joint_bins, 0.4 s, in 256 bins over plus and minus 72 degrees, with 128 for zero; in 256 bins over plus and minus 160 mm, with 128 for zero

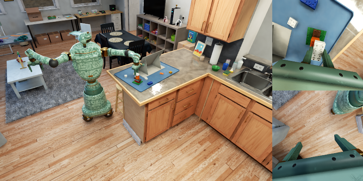R joints 110 13 68 114 25 129 2, 207 -567 181, 0 0 -100, 0 100 0, 110. L joints 104 62 -79 64 -142 131 -9, 531 522 129, 0 -1 -100, 59 -80 1, 31. Torso joints 284. Base. Camera 2072 34 1098, -76 24 -60, 30 95 0

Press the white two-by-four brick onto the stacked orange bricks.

128 128 128 128 128 128 128 255 126 128 128 123 128 125 126 3 128 128 128 128
